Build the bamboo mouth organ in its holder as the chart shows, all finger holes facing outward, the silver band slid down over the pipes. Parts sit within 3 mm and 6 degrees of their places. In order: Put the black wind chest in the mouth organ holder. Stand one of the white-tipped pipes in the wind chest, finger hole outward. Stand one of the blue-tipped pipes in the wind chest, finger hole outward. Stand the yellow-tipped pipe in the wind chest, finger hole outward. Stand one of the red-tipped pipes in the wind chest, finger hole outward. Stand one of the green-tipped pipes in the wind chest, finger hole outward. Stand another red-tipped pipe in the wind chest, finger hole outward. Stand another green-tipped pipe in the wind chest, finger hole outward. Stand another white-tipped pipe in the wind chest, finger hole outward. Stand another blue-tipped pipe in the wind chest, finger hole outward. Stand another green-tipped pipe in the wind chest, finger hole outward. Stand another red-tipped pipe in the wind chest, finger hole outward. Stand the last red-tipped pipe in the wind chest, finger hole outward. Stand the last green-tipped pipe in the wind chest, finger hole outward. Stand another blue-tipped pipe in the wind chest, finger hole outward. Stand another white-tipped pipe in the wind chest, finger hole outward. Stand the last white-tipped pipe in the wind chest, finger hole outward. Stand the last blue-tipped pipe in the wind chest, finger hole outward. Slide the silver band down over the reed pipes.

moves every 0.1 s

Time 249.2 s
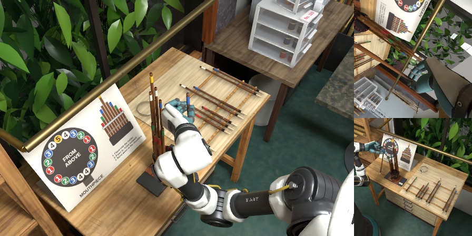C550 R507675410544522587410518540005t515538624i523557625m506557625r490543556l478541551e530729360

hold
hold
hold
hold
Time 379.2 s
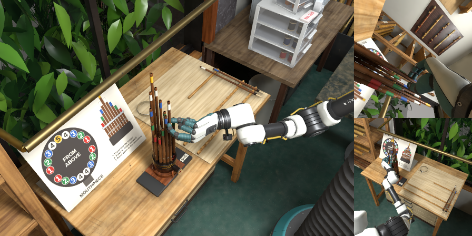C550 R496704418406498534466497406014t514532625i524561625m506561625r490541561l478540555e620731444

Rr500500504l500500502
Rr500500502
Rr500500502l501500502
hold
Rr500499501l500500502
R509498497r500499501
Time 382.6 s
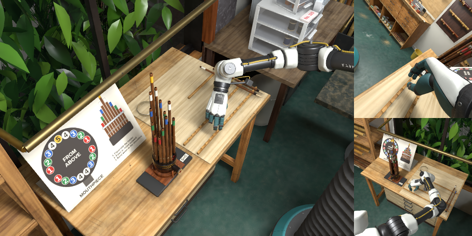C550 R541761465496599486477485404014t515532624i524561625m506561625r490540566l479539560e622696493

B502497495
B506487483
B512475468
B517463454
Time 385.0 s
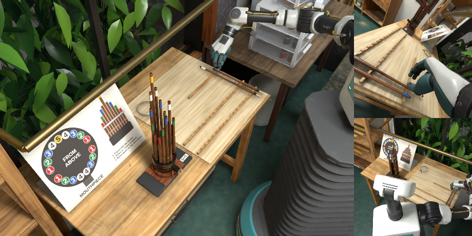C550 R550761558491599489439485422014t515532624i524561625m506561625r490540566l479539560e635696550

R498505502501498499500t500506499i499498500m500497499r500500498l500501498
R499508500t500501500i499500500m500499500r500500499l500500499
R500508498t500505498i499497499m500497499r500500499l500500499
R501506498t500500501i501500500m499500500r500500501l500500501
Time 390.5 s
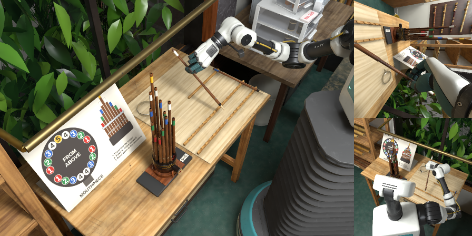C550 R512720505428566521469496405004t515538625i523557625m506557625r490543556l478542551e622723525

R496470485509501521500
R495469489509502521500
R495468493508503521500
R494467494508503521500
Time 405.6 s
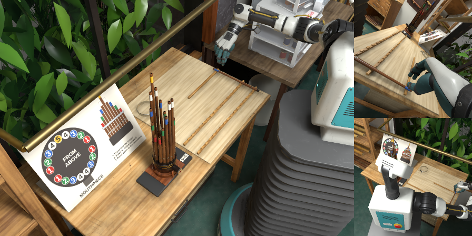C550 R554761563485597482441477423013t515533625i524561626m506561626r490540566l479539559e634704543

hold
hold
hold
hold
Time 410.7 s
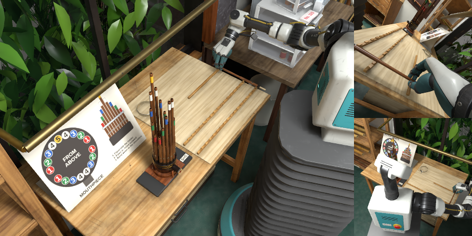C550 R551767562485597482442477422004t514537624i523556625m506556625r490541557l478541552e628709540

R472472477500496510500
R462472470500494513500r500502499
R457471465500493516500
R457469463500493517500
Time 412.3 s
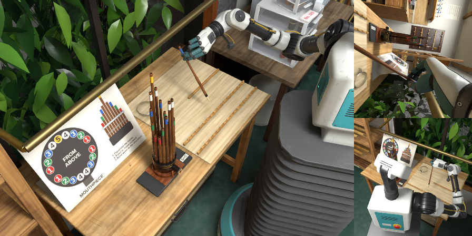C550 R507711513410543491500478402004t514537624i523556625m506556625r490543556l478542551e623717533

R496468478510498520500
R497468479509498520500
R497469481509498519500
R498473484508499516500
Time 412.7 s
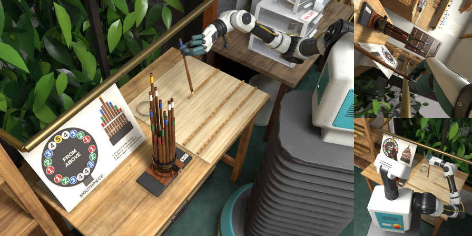C550 R505697505402517492507493400004t514537624i523556625m506556625r490543556l478542551e622719530

R498480488506499511500
R498486492504499507500
hold
hold
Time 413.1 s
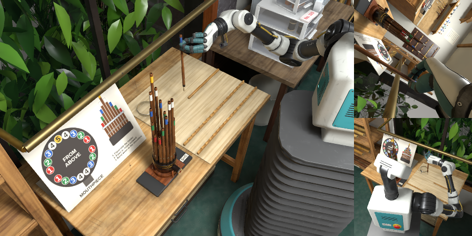C550 R504691502401506492508500400004t514537624i523556625m506556625r490543556l478542551e620721529

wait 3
R500499498
hold
R500499498
hold
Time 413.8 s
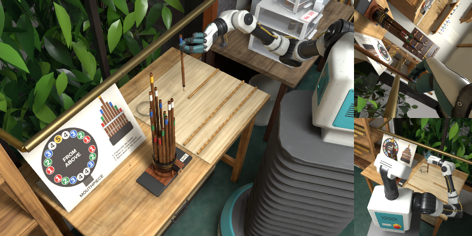C550 R504691502401506492508500400004t514537624i523556625m506556625r490543556l478542551e620721528

hold
B498502503
B492509512
B483518523
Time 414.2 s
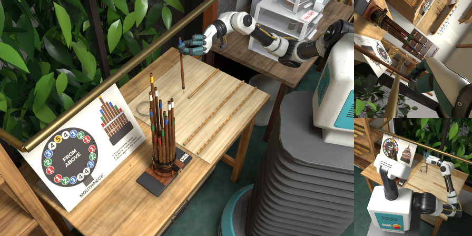C550 R503692497401506490510500401004t514537624i523556625m506556625r490543556l478542551e619721526

B474526535
B467533543
B463536548
B462537550
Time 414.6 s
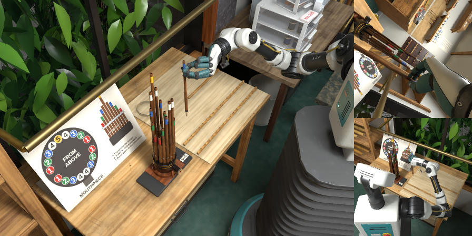C550 R507691461403506477524500403004t514537624i523556625m506556625r490543556l478542551e618721509

B465535548
B469531542
B476524532
B484516521
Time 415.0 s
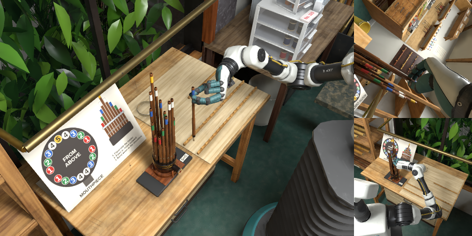C550 R514690434406506466534500406004t514537624i523556625m506556625r490543556l478542551e618720492

B493507509
hold
hold
hold
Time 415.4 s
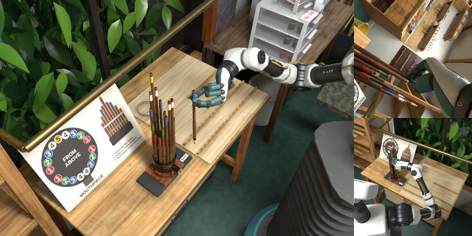C550 R513691433407506465535500406004t514537624i523556625m506556625r490543556l478542551e618720490

hold
R503497495500500500500
hold
hold
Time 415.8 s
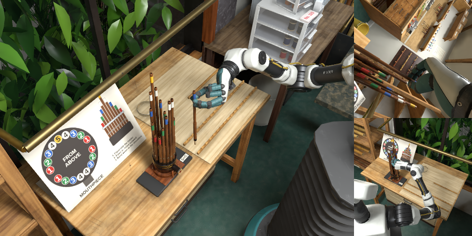C550 R514691432407506465535500406004t514537624i523556625m506556625r490543556l478542551e618721489

hold
hold
hold
R504500499
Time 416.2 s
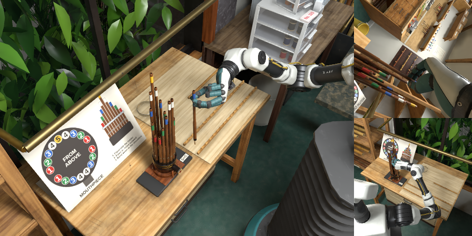C550 R514691432407506465535500406004t514537624i523556625m506556625r490543556l478542551e618721489

R506501499501500500500
R503503498
R498504497
R497503497
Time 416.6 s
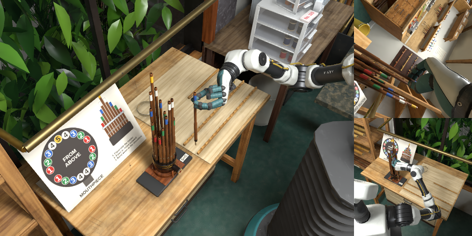C550 R514693432407507465535500406004t514537624i523556625m506556625r490543556l478542551e619721489

R498500497
hold
hold
hold
hold
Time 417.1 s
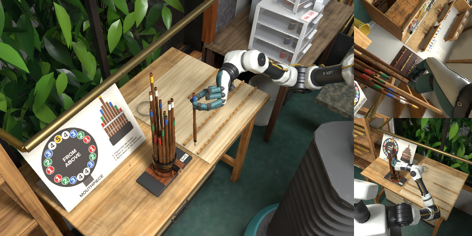C550 R514693432407507465535500406004t514537624i523556625m506556625r490543556l478542551e619722488

R496500493499502502500
R490501488499505504500
R487501484498507505500
R486501483498507506500
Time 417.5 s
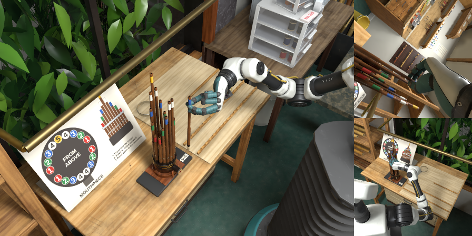C550 R509694427404501472528500404004t514537624i523556625m506556625r490543556l478542551e617729478

R486501484499506506500
R487502486499506505500
R488503492499504503500
R490503498
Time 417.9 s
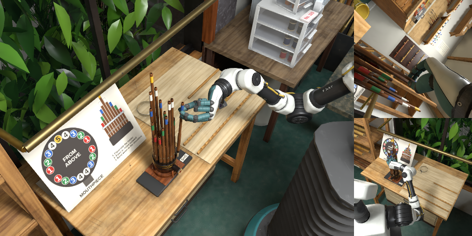C550 R504695423403494478522500402004t514537624i523556625m506556625r490543556l478542551e614734463

R493502501
R496500500
hold
hold
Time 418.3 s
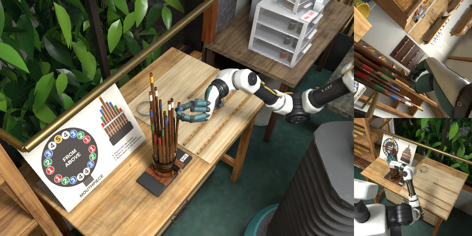C550 R502696424403494478522500402004t514537624i523556625m506556625r490543556l478542551e612734462

hold
hold
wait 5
R501499500500501501500
R501501500
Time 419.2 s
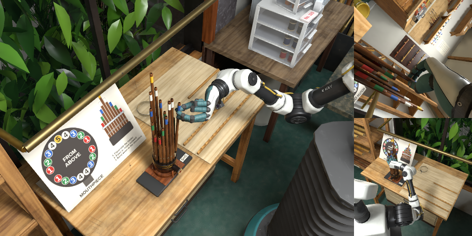C550 R502696424402494479521500402004t514537624i523556625m506556625r490543556l478542551e613734462

R501502499501501501500
R501502498
R501501498
hold
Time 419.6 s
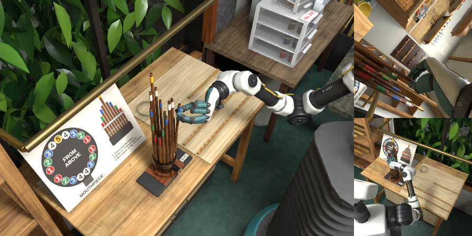C550 R502698424402493479521501402004t514537624i523556625m506556625r490543556l478542551e613735461

hold
hold
R501501499499499500500
R500503499
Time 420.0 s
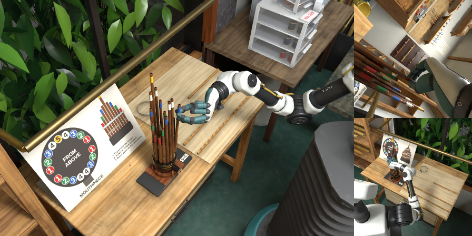C550 R502698424403493479521500402004t514537624i523556625m506556625r490543556l478542551e614734462

R498505500500500499500
R496505500500500498500
R496506500499500498500
R496507501499500498500
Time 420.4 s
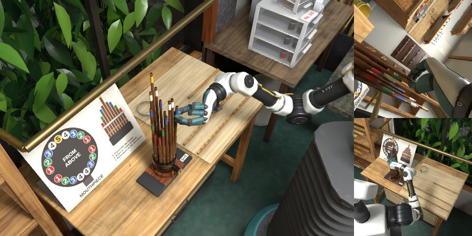C550 R500701424402495479521499402004t514537624i523556625m506556625r490543556l478542551e613734462

R498508501499500498500
R499507500
R500504499
hold
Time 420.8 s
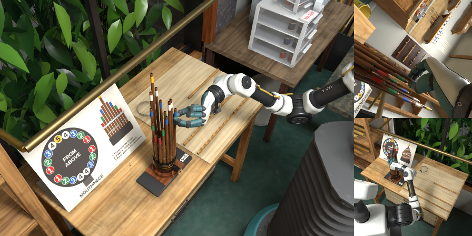C550 R499704425402497479521497402004t514537624i523556625m506556625r490543556l478542551e613734462

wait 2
Rt500507498i499496499m500497499
Rt499500500i500499500m500499500
Rt500498500i500502500m500502500
Rt500497500i500504500m500504500
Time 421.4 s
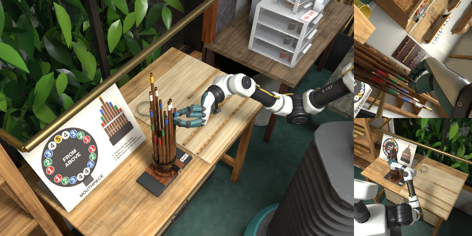C550 R499704425402497479521498402007t513535625i523556626m506557626r490543556l478542551e613734462

hold
Ri500503500
Rt501499500r500499502l500499504
Rr500498506l500499503
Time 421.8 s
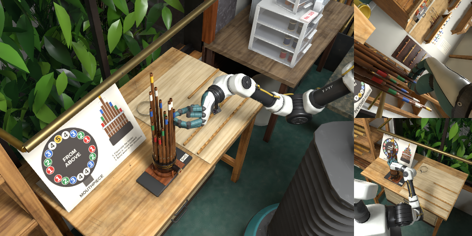C550 R499704425402497479521498402013t514533624i523560626m506561626r490543556l478541552e613734462

Rr500498504l501498506
Rr500497504l501499504
Rr500498503l500500503
Rr500499503l500500502
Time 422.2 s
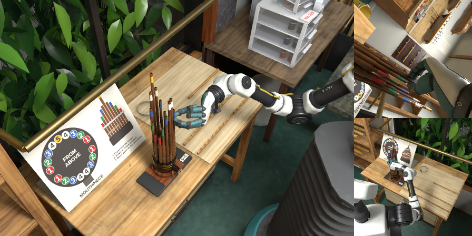C550 R499704425402497479521498402013t514533624i523561626m506561626r490539562l479540557e613734462

hold
R508498500r500500502
R519499502l500500501
R525499508498503498500r500501501
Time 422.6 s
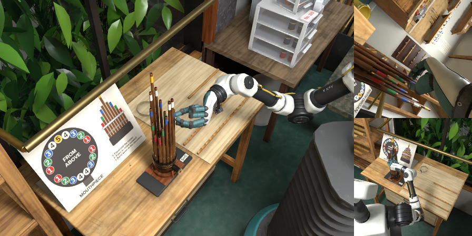C550 R502704425402497479521498402013t514533624i523561626m506561626r490539565l478539559e617735464

R523498515494507496500r500501501
R517496518491512494500
R512495520489515493500
R510493520487516493500
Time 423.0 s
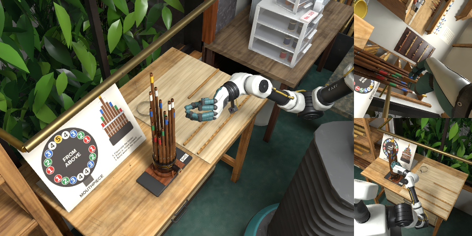C550 R510704434400504494505485401013t514533624i523561626m506561626r490540566l478540559e627737468

R509493521487516494500
R509494521488516494500
R509494522488516494500
R509494522487517494500
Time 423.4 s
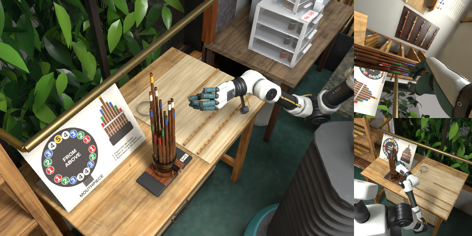C550 R513702444402514515482468407013t514533624i523561626m506561626r490540566l478540559e634739465

R510494522487517495500
R511495523487517495500
R512496523488517495500
R512497524487518496500
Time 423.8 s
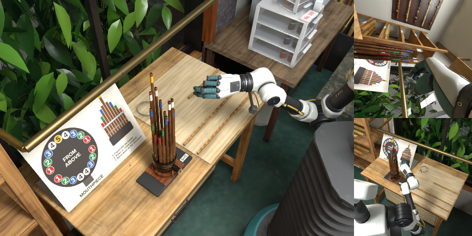C550 R518701454408524531461455419013t514533624i523561626m506561626r490540566l478540559e637741460

R513497524487519497500
R515499524487519497500
R517500523487519498500
R518501524487520499500
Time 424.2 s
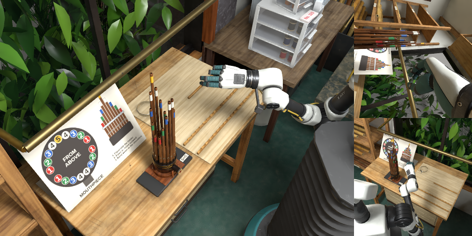C550 R524701465420536547441444442013t514533624i523561626m506561626r490540566l478540559e641742458

R519502524487520500500
R522504523487520501500
R524506523487520502500
R526507523488520503500
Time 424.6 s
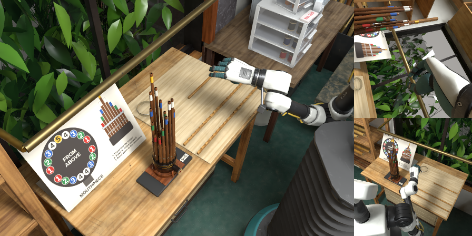C550 R534703477436547560429434476013t514533624i523561626m506561626r490540566l478540559e646742459

R528509523488521504500
R529511522488521505500
R530513521489521506500
R531515521490521507500
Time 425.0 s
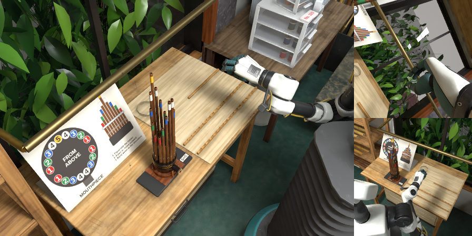C550 R547708487450554568432427508013t514533624i523561626m506561626r490540566l478540559e655740463

R532517520490521508500
R533518520491521509500
R534520519491521510500
R535521518492520510500
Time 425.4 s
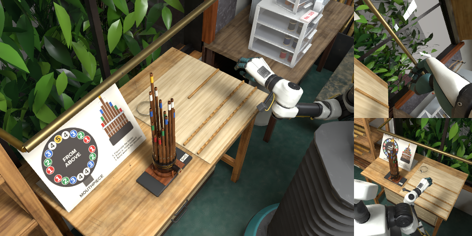C550 R562716496463558572449422537013t514533624i523561626m506561626r490540566l478540559e664737467

R536523518493520511500
R536523517494520511500
R536523515494519510500
R531519512495516508500
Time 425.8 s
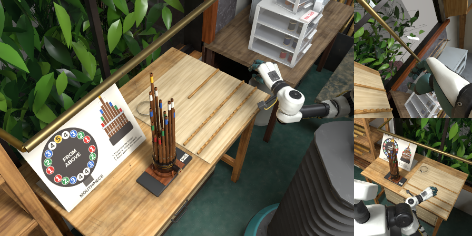C550 R577725503473561575474421555013t514533624i523561626m506561626r490540566l478540559e673733469

R522514508497512506500
R512508504498508504500
R504503501
hold
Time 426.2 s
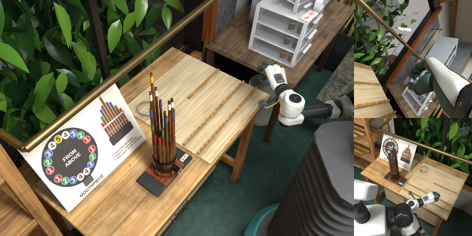C550 R584729506477562575486421560013t514533624i523561626m506561626r490540566l478540559e675732469

hold
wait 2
R498499499
hold
R498500499
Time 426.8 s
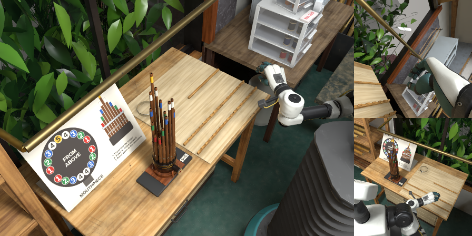C550 R583730506478562575486421560013t514533624i523561626m506561626r490540566l478540559e675732469

hold
hold
hold
B503501504
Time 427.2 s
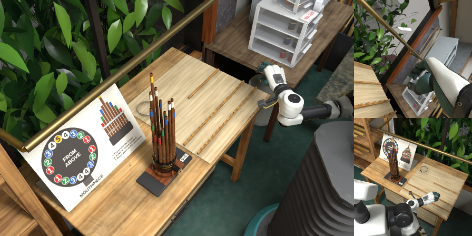C550 R583730506478562575486421560013t514533624i523561626m506561626r490540566l478540559e675732469

B510504515
B520509531
R495499497 B531514546
B538518558
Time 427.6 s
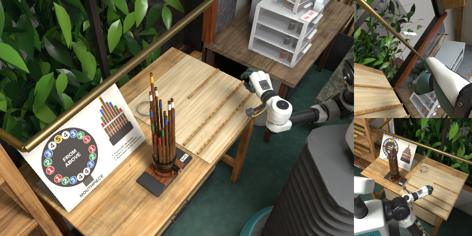C550 R562730493470562573480421558013t514533624i523561626m506561626r490540566l478540559e660733466

B543520566
B546522570
B544521568
B541519562
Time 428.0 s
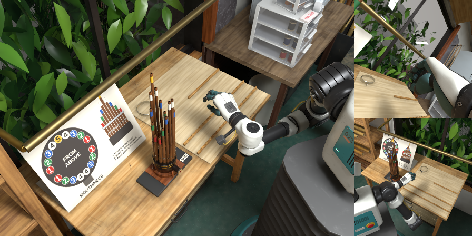C550 R525730462456562565468421553013t514533624i523561626m506561626r490540566l478540559e627733456

B534516551
B526512540
B515507524
hold
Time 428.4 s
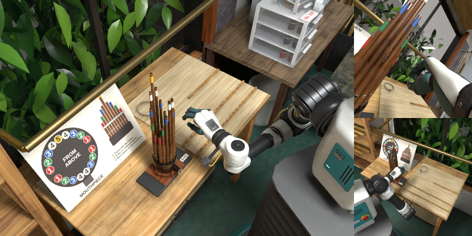C550 R509730443450562561463421549013t514533624i523561626m506561626r490540566l478540559e609732448

hold
hold
hold
hold
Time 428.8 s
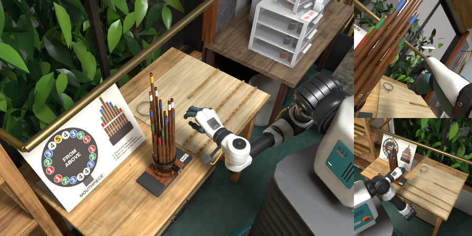C550 R510730445450562560463421550013t514533624i523561626m506561626r490540566l478540559e609732447

hold
hold
hold
R498502502499503504500
